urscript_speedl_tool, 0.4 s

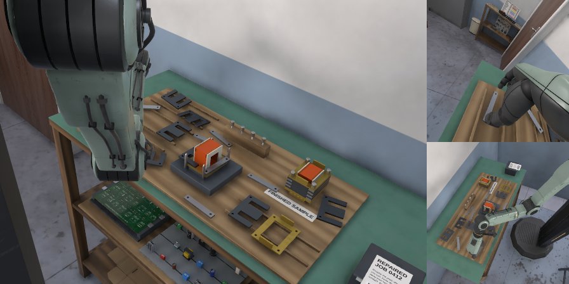R -274 680 1022, -5 100 -4, -63 0 77, 51, tips 19 8 149, 20 104 150, 8 52 90, -13 48 80. Base. Camera 744, 5 59 80, 100 -9 0

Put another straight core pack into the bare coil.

speedl(in_tool([-0.009, 0.002, 0.043, 0.00, 0.00, -0.02]), a=5)
rq_move(142)
set_thumb([0.000, 0.000, 0.000])
set_index([0.000, 0.000, 0.000])
set_middle([0.000, 0.000, 0.000])
set_ring([0.000, 0.000, 0.000])
set_base([0.000, 0.000, 0.000])
